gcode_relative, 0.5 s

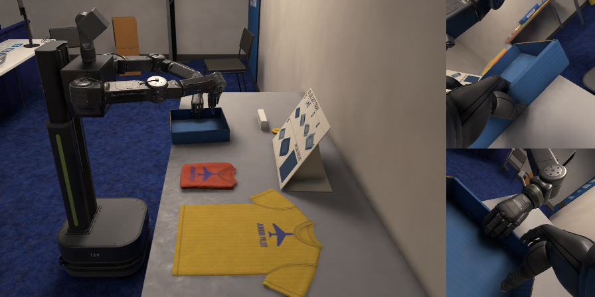R 604 100 73, 0 0 -100, -17 99 0, 78, tips 12 -6 105, 17 85 105, 3 85 105, -11 85 103, -23 84 88. L 514 145 17, -1 -16 -99, 1 99 -16, 3, tips 13 -43 101, 18 -59 105, 3 -58 104, -11 -56 102, -23 -58 91. Base. Camera 628 -1746 808, 2 89 -46, 100 -2 1

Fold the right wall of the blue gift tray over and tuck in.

T1 G91 G1 X-0.7 Y-0.3 Z-6.1 A0.0 B0.0 C0.0 S77.5
T2 G91 G1 X-0.3 Y-0.1 Z0.2 A0.0 B0.0 C0.0 S0.5
